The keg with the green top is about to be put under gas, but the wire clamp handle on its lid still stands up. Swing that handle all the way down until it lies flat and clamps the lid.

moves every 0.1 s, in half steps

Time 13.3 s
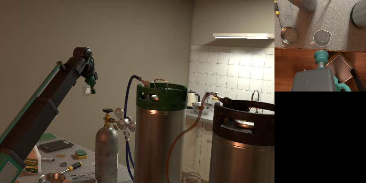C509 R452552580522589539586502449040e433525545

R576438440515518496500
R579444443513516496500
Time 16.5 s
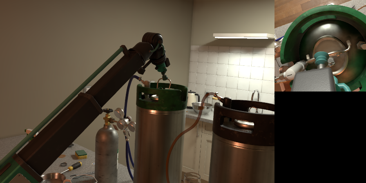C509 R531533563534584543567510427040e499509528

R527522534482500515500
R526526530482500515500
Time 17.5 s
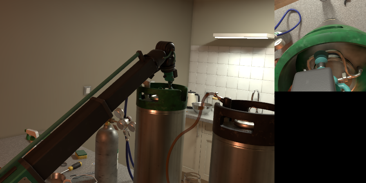C509 R538546572521594526566506425040e513515546

R500508500
R500504500
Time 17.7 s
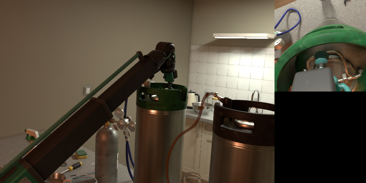C509 R538547572520595526566506425040e513515546

hold
hold
R497484495
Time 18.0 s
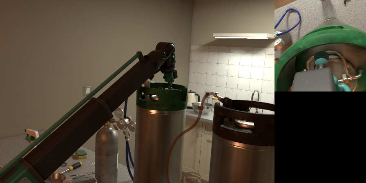C509 R538547572520595526566506425040e513515546

R491466491502500498500
R485444482505500495500
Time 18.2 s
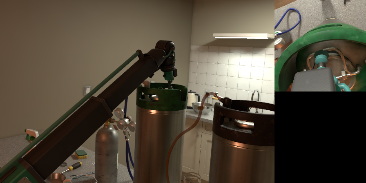C509 R538544571521594526566506425040e512513545

R477430474505500493500
R472422468505500493500
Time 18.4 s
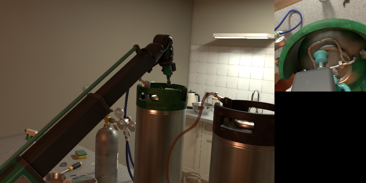C509 R536537568523593528566506425040e509507542

R469420463507500493500
R462420458507500493500
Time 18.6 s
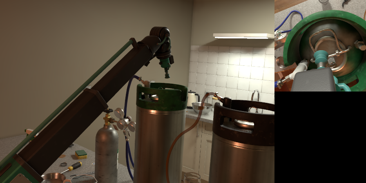C509 R533529565526592530566506425040e505500537

R460424456507500493500
R463434460505500493500
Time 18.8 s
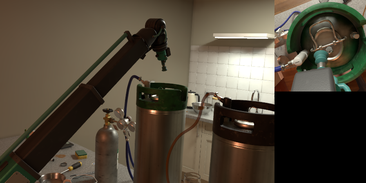C509 R528521560528590532566506425040e501493532

R467444463505500495500
R472458470505500497500
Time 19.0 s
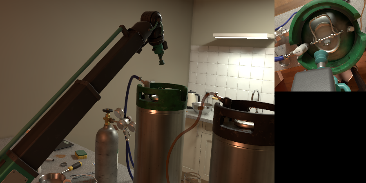C509 R525514556530589534566506425040e496488528

R481472479503500496500
R491486491
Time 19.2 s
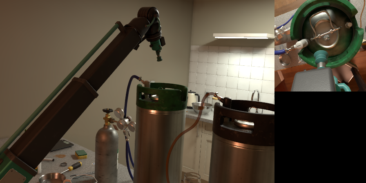C509 R523511553531588535566506425040e494486525

R496494497
hold
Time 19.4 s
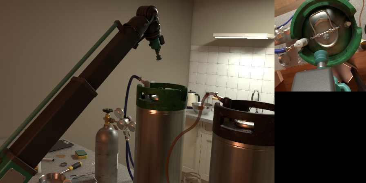C509 R522511553531588535566506425040e493485525

hold
hold
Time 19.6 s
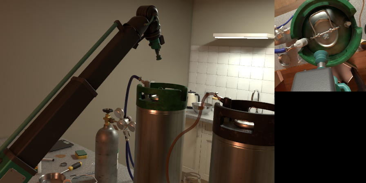C509 R522511553531588535566506425040e493485525

hold
hold
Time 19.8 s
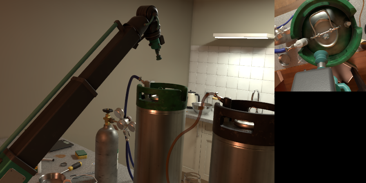C509 R522511553531588535566506425040e493485525

hold
hold
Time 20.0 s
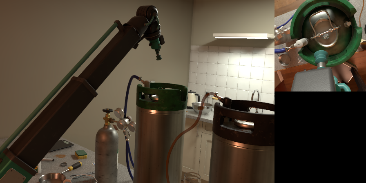C509 R522511553531588535566506425040e493485525

hold
hold
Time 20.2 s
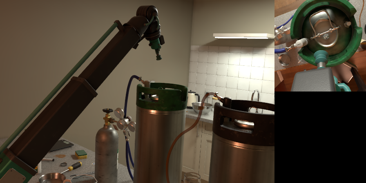C509 R522511553531588535566506425040e493485525

done
